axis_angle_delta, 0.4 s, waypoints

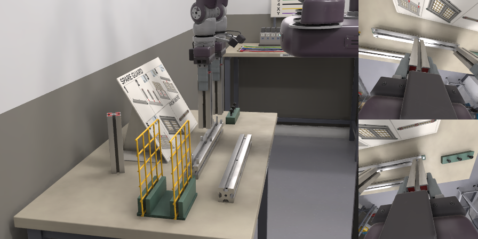R 378 -196 216, 0 0 -100, -1 -100 0, 44. L 382 5 226, 0 0 -100, -1 -100 0, 44. Base. Camera 99 1432 537, 24 -93 -28, -97 -24 -3

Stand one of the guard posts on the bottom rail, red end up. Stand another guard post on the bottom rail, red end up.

right position: 0.0 0.0 0.1; gripper: 3.4
left position: 0.0 -0.1 -0.7; rotation: 0.42 0.91 -0.01 0.1; gripper: 3.4
base: 0.0 0.0 0.0
